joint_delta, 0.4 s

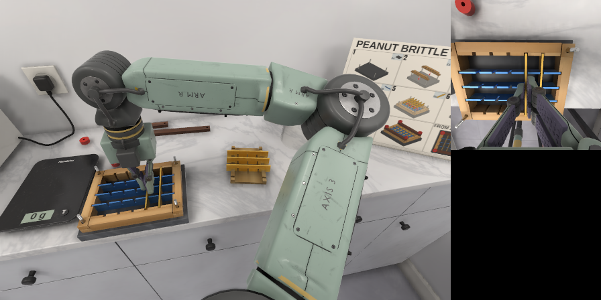R joints 27 110 -71 122 -63 94 79, 513 237 65, -1 1 -100, 33 -94 -1, 2. Torso joints 614. Base. Head 9 43. Camera 238 12 449, 73 11 -68, 15 -99 0

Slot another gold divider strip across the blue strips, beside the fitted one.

R500500500500500500500511 B500500500
